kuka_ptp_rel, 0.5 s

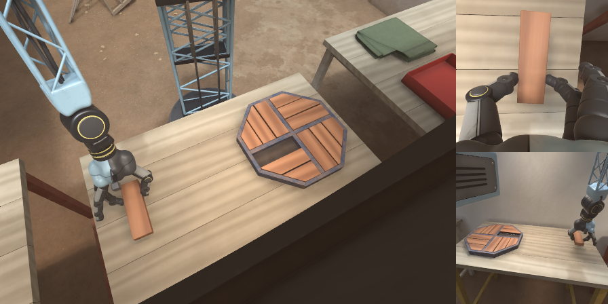R joints 45 69 15 97 16 1 21, 693 -335 888, 34 4 -94, 20 -98 3, 49, tips 0 -38 175, 30 97 175, 0 35 177, -30 98 175. Torso joints 787. Base. Camera 983 -105 1586, -47 12 -88, 22 97 1

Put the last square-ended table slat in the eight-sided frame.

PTP_REL {A1 -2.50, A2 -0.99, A3 2.78, A4 5.85, A5 -7.50, A6 0.34, A7 -7.72}
GRIP(34.2)
SET_index({index_x 0.0, index_y -1.2, index_z 0.9})
SET_ring({ring_x 0.0, ring_y -1.9, ring_z 0.2})
